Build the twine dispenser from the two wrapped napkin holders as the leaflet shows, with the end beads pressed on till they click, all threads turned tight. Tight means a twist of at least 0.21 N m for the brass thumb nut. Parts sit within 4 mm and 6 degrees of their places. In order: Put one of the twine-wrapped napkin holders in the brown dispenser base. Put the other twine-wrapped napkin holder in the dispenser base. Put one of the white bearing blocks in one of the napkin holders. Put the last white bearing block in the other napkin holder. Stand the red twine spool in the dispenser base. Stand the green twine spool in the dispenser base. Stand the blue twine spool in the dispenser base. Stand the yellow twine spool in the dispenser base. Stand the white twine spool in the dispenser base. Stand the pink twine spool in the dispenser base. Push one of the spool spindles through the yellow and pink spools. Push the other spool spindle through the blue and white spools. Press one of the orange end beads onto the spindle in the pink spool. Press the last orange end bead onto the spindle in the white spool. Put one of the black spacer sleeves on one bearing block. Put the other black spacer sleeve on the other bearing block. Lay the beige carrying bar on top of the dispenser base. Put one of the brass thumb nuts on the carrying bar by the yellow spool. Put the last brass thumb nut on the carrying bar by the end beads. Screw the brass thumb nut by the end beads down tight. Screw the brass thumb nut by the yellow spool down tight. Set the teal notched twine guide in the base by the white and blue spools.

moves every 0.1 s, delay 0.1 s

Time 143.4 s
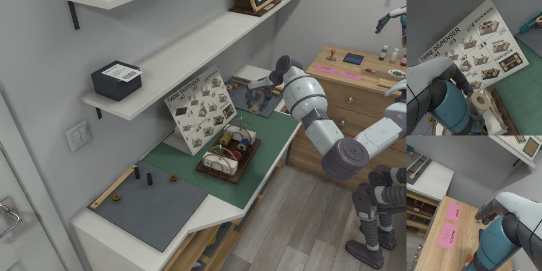C539 R754666678500600500431500572119t521486652i530630654m506630655e867676676 L556703556493599488589501455021t521470653i522413655m509445578e613680443

L482494451481500508500
L483499456481500508500
L484505462482501508500
L485510467483501508500e507500491
L485518473487501506500
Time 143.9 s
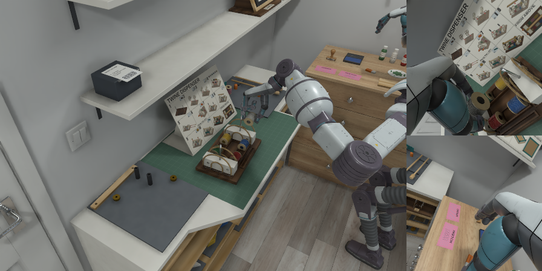C539 R754666678500600500431500572119t521486652i530630654m506630655e867676676 L547702532480589460589499454021t521470653i522413655m509445578e619677436

L485527479
L486539487
L489549498500500501500
L491555506
L492556510
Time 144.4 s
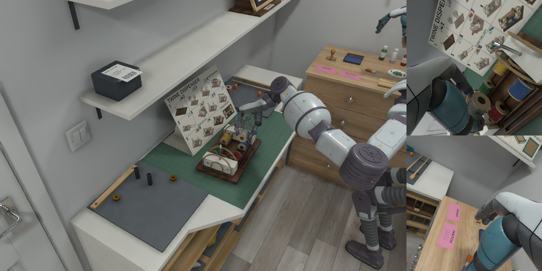C539 R754666678500600500431500572119t521486652i530630654m506630655e867676676 L541720525476585453588499453021t521470653i522413655m509445578e622676432

L494550508500500500500
L498540505
L500526502
L501513501
hold
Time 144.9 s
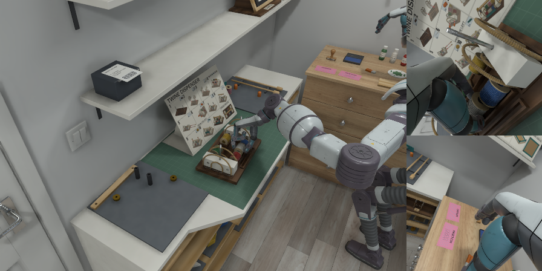C539 R754666678500600500431500572119t521486652i530630654m506630655e867676676 L539740528476585452589499454021t521470653i522413655m509445578e620678435

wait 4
L500499500
hold
hold
hold
L500502500501500500500
L499505500501499500500
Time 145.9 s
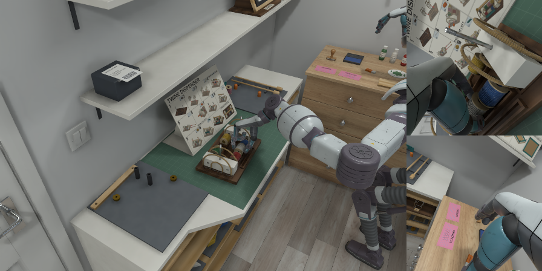C539 R754666678500600500431500572119t521486652i530630654m506630655e867676676 L539740528476585453588499453021t521470653i522413655m509445578e620678435

L499508500501499499500
L500508501
L500505500
hold
hold
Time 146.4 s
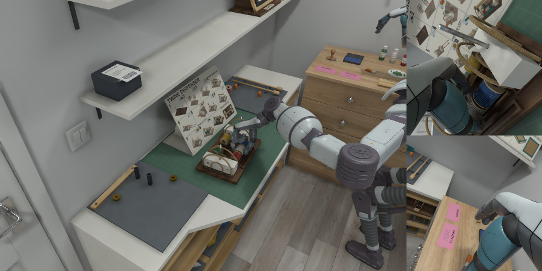C539 R754666678500600500431500572119t521486652i530630654m506630655e867676676 L539743528477586453589499454021t521470653i522413655m509445578e619678435

Lt501496499i501504499
Lt499500500i500501500
Lt500501500i500499500
hold
Lt500501500i500499500
Lt500501500i500499500
Lt500505500i499495500m500500501
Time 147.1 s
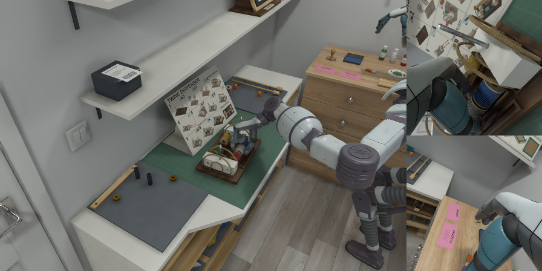C539 R754666678500600500431500572119t521486652i530630654m506630655e867676676 L539743528477586453589499454024t521472653i522411655m509445578e619678435

Lt500506500i499495500m500501507
Lm500502509
Lm500501509
Lm500500507
Lm500499505
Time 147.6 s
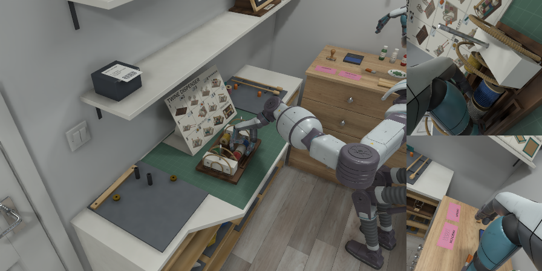C539 R754666678500600500431500572119t521486652i530630654m506630655e867676676 L539743528477586453589499454031t521478653i521406655m509446587e619678435

L501491501
L502474502
L505464505504499500500t501503500i500497500m500500501
L510468508511496500500t501504500i500496500
L514476511517493500500e509499490
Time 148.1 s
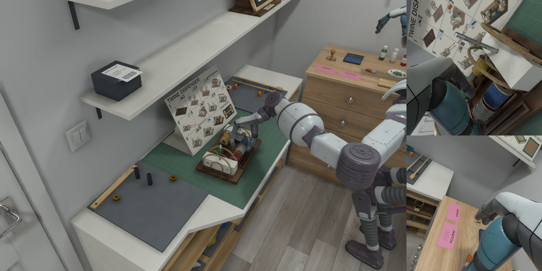C539 R754666678500600500431500572119t521486652i530630654m506630655e867676676 L540735529477586455589500454033t521479653i521405655m509446592e620678435

L517482513519492499500t500502500i500498500e511498489
L518482515520493499500e511497490
L519484515520493498500
L518483516520493499500
L518484515519492499500
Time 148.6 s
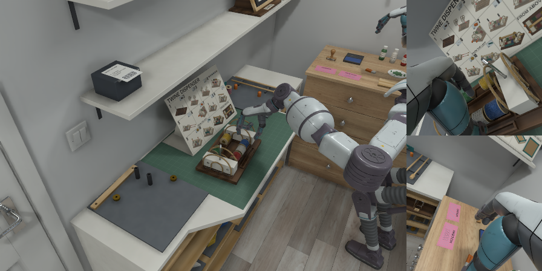C539 R754666678500600500431500572119t521486652i530630654m506630655e867676676 L548725537482597481594511467038t521482653i521402655m509446593e625676430

L518485517519493499500
L516486517520493499500
L514488519520493499500
L513489521520493499500
L511490524519493499500
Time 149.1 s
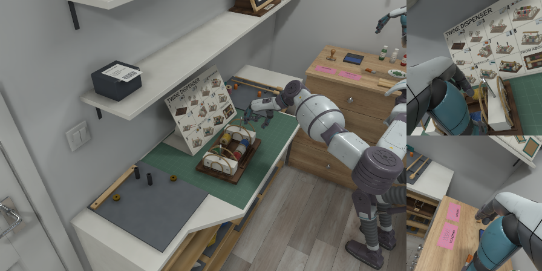C539 R754666678500600500431500572119t521486652i530630654m506630655e867676676 L557718547484598512597518485038t521482653i521402655m509446593e630674426

L510491527519493499500
L508493533517494499500
L506494539515495499500
L504496545514495499500
L501497549514495499500
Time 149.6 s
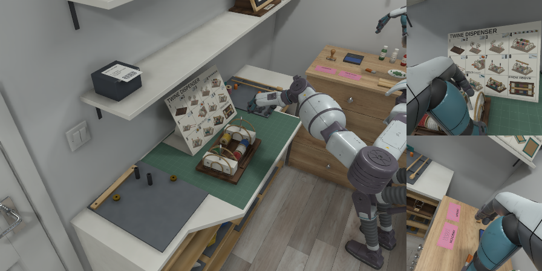C539 R754666678500600500431500572119t521486652i530630654m506630655e867675676 L562713563483590539598518502038t521482653i521402655m509446593e626676429

L499499553514495499500
L497501556514495500500
L495503556513495500500
L492505556513495500500
L491507555514495500500e471514547
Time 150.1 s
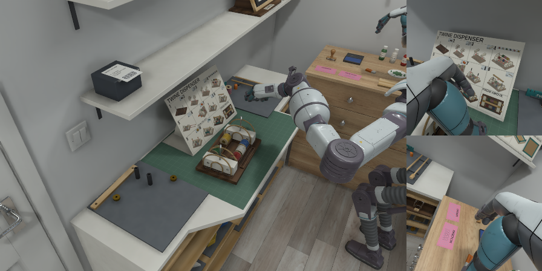C539 R754666678500600500431500572119t521486652i530630654m506630655e867675676 L561712590480579558598514514038t521482653i521402655m509446593e609683447

L491510554514494500500e474516545
L489511553513495500500e477517547
L488516553511496500500e479520549
L486519552510496500500
L485522551509496500500
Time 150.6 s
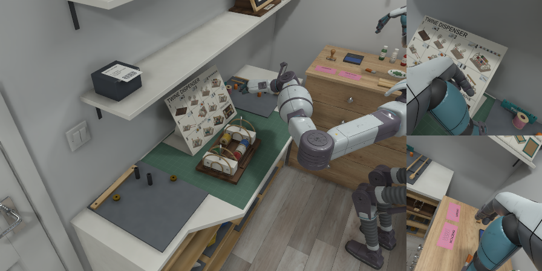C539 R754666678500600500431500572119t521486652i530630654m506630655e867675676 L556716618476565572596509525038t521482653i521402655m509446593e597692471

L483524550509496500500
L482526549509497500500e491523546
L481528548509497501500e494523546
L480529547508496501500e496524546
L480531547508496500500e499527547
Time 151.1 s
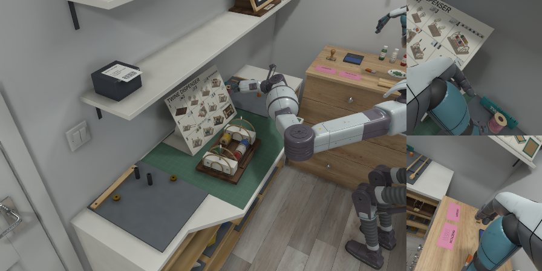C539 R754666678500600500431500572119t521486652i530630654m506630655e867675676 L547728644472554579595504531038t521482653i521402655m509446593e591703495

L480530547509496500500e501527547
L484524537507497500500e503522537
L492514519e502512520
L497502503501499501500
hold
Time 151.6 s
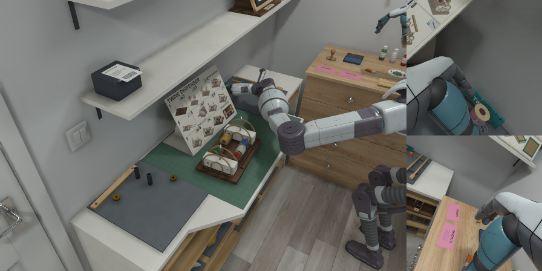C539 R754666678500600500431500572119t521486652i530630654m506630655e867675676 L539740664468545583593499536038t521482653i521402655m509446593e591714514

hold
L499500500
hold
L499500501
L499500500
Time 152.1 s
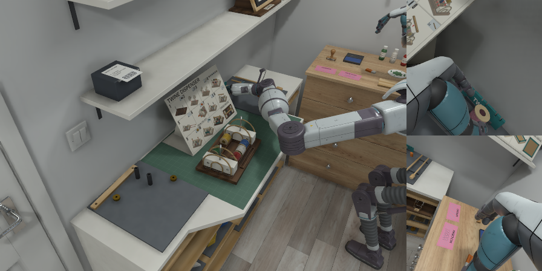C539 R754666678500600500431500572119t521486652i530630654m506630655e867676676 L539740663468545583593500536038t521482653i521402655m509446593e591714514

hold
hold
L496513510
L493525518
L493529520e504512521
L494520515e503508515
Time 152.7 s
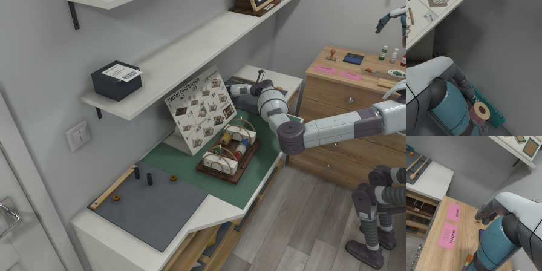C539 R754666678500600500431500572119t521486652i530630654m506630655e867676676 L538744667468545583593500536038t521482653i521402655m509446593e592717518

L497509507e501503508
hold
L499499499
Lt500498500i500502500
Lt500494500i500505500
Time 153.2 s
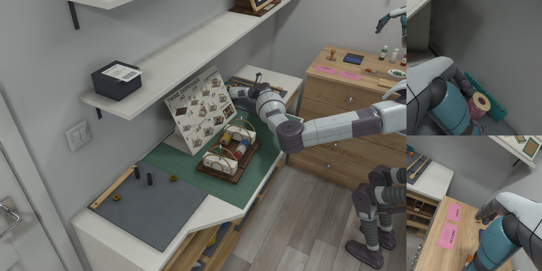C539 R754666678500600500431500572119t521486652i530630654m506630655e867676676 L536750670468545583593500536038t521482653i521402655m509446593e592719522

Lt500491500i501508500
Lt500489500i501510500
Lt500490500i501510500
Lt500499500i500503500m500500499
Lt501496499i501506499m500500496
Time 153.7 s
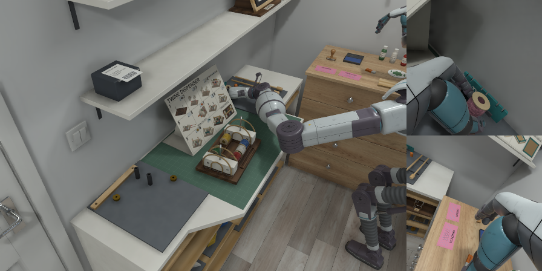C539 R754666678500600500431500572119t521486652i530630654m506630655e867676676 L536750670468545583593500536022t521471653i522412655m509446593e592719522

Lt501493498i501508498
Lm500500496
Lt500491498i501509498m500500496
Lm500500496
Lm500500496
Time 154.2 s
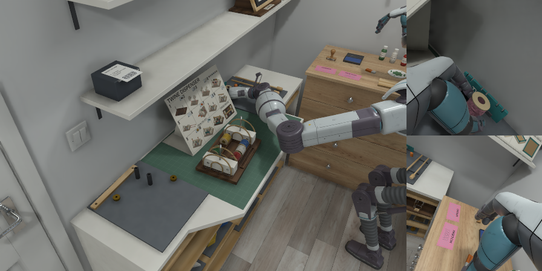C539 R754666678500600500431500572119t521486652i530630654m506630655e867676676 L536750670468545583593500536021t522471653i523414654m509446587e592719522

Lt501491499m500500496
hold
Lm500500496
hold
L501500500
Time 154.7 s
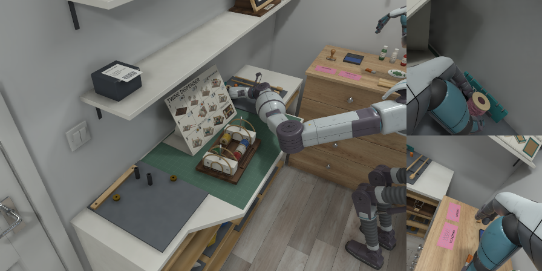C539 R754666678500600500431500572119t521486652i530630654m506630655e867676676 L536750670468545583593500536021t521471653i522414654m509445581e592719522

Lm500499499
hold
hold
L501489498
L502477496499501500500
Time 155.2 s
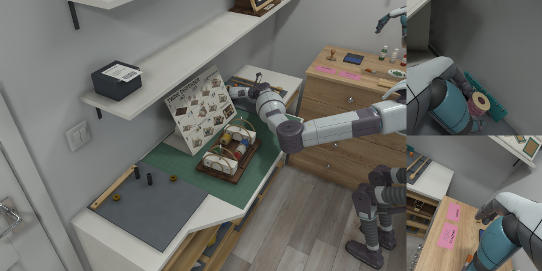C539 R754666678500600500431500572119t521486652i530630654m506630655e867676676 L536750670468545583593500536021t521471653i522414654m509445579e592719522

L504468487493503501500e493477485
L507468479487506501500e491467479
L508467472482508501500
L509468469480508500500
L509469468480508500500
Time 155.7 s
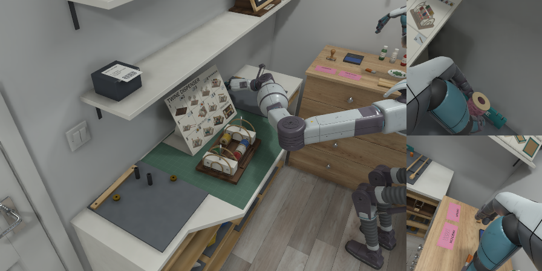C539 R754666678500600500431500572119t521486652i530630654m506630655e867676676 L539735661473559576596508528021t521471653i522414654m509444579e589708514

L510469469480509500500
L510469470480509501500e498468478
L509469469480509501500e499468481
L508470469480508500500
L507471470479508500500
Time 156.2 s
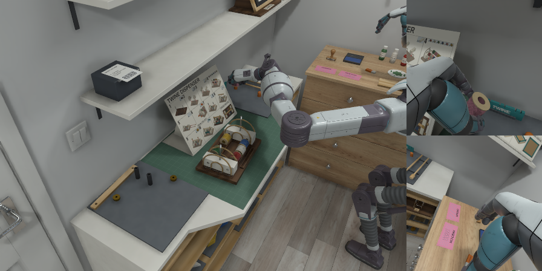C539 R754666678500600500431500572119t521486652i530630654m506630655e867675676 L544721644481581556598516511021t521471653i522414654m509444579e588693502

L504472471479508500500
L502473472480509500500
L500475472480509500500
L498475470481508501500e502479491
L493472465486505501500e504480482
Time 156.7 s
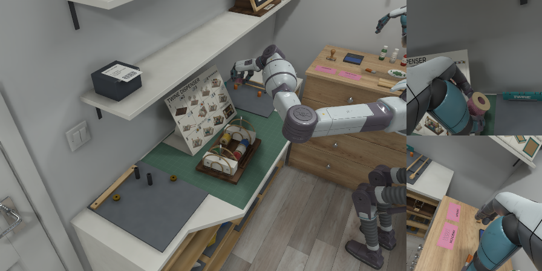C539 R754666678500600500431500572119t521486652i530630654m506630655e867676676 L545708629485595528598518491021t521471653i522414654m509444579e589682496

L488469458492503500500
L482471453495502499500
L477472453496502500500
L472477454496501500500
L471483455496501500500
